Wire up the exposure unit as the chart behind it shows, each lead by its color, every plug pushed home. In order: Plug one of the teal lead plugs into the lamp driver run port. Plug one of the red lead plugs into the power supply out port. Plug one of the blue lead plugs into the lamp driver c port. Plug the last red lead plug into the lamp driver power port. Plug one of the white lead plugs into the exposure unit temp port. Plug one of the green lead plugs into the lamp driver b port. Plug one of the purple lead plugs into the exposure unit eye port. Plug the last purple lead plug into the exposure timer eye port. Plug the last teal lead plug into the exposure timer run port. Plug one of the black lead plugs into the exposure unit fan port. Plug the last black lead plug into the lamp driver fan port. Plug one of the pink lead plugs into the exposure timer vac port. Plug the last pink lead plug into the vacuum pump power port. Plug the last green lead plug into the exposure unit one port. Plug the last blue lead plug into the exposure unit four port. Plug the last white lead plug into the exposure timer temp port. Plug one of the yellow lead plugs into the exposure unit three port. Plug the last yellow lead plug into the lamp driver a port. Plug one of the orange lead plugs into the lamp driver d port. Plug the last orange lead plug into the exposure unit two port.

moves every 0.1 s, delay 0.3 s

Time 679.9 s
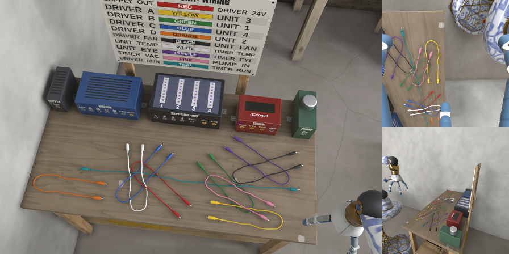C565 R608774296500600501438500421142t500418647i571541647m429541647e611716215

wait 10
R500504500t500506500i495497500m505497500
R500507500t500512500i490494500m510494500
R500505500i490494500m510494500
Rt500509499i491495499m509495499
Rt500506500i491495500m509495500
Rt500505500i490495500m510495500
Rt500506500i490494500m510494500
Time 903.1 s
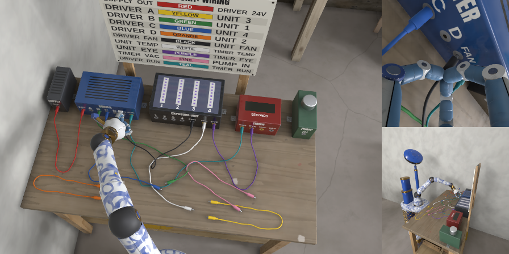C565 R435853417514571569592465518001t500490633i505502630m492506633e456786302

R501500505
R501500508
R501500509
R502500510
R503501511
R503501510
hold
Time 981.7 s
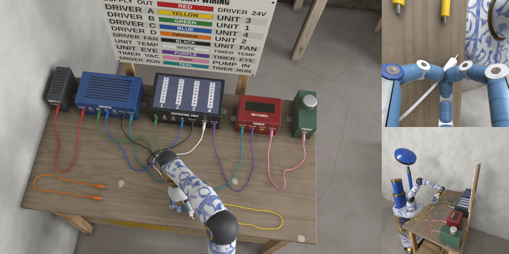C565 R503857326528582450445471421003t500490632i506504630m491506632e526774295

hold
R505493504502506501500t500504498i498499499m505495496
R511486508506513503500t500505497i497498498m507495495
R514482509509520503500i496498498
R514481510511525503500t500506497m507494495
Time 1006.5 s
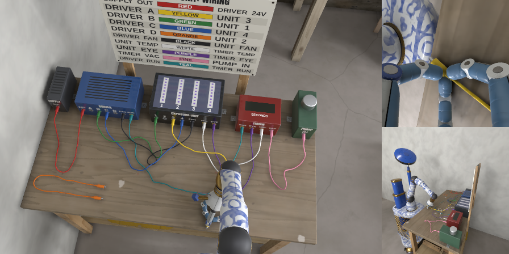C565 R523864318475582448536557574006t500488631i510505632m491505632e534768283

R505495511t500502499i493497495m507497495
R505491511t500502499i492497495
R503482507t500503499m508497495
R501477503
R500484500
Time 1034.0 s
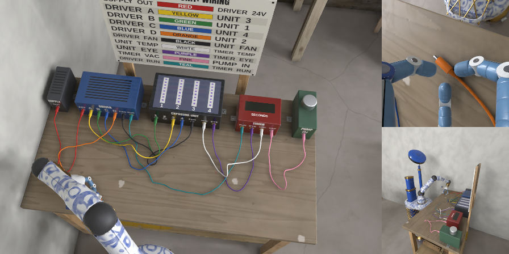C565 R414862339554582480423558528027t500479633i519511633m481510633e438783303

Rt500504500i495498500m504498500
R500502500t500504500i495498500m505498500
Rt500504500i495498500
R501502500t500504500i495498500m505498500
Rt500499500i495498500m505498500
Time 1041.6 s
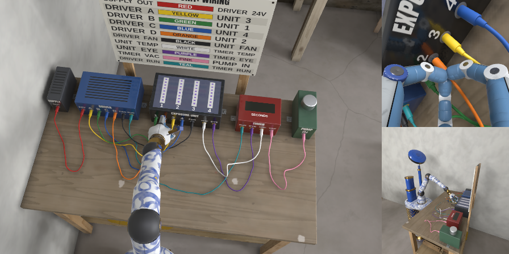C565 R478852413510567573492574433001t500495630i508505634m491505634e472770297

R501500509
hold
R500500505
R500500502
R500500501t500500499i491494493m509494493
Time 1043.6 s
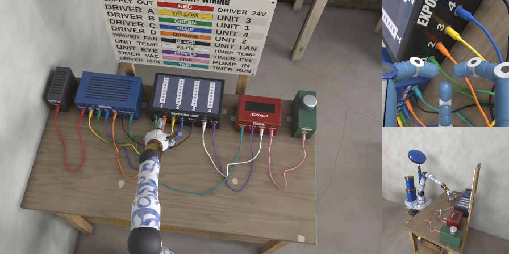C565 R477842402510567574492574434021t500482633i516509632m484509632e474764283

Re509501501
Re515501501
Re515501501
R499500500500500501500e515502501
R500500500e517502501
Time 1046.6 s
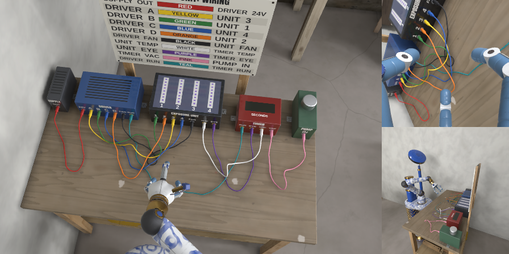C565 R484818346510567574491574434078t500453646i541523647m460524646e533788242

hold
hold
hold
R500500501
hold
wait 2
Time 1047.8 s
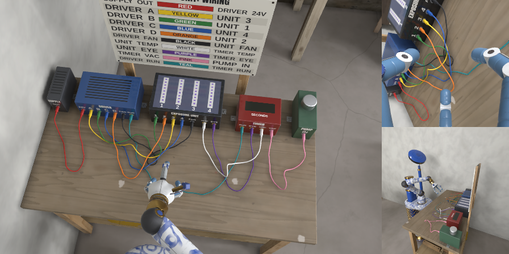C565 R484818347510567573491574433078t500453646i541523647m460524646e533788242

hold
hold
hold
hold
hold
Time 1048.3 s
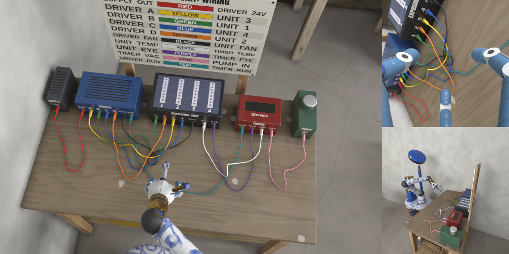C565 R484818347510567573491574433078t500453646i541523647m460524646e533788242

done
